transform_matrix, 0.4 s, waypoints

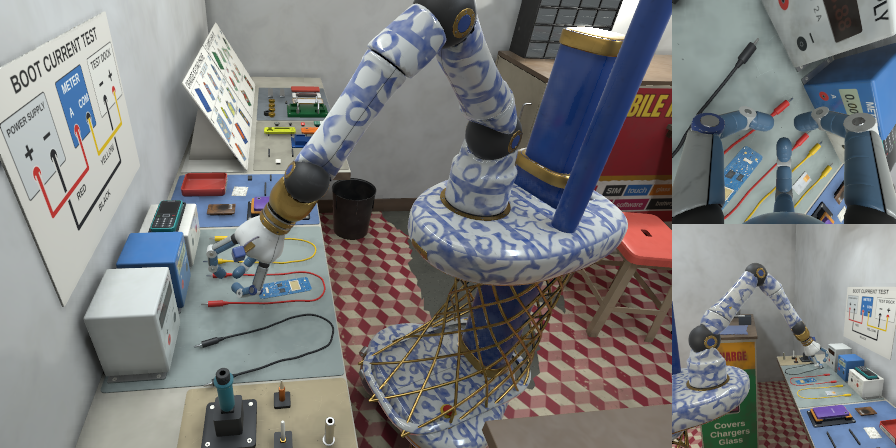R 640 16 69, 54 -15 -83, 14 -95 27, 26, tips 0 -21 133, 18 10 133, -18 10 133. Base. Camera 742 639 622, -37 -74 -56, -91 42 5
matrix: 0.827 0.144 0.544 0.640 0.265 -0.952 -0.152 0.016 0.496 0.270 -0.825 0.069; gripper: 0.026; thumb: 0.000 -0.021 0.133; index: 0.018 0.010 0.133; middle: -0.018 0.010 0.133
base: 0.000 0.000 0.000

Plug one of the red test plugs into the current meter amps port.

matrix: 0.827 0.145 0.544 0.645 0.266 -0.952 -0.151 0.014 0.496 0.269 -0.826 0.045; index: 0.018 0.011 0.133; middle: -0.018 0.011 0.133
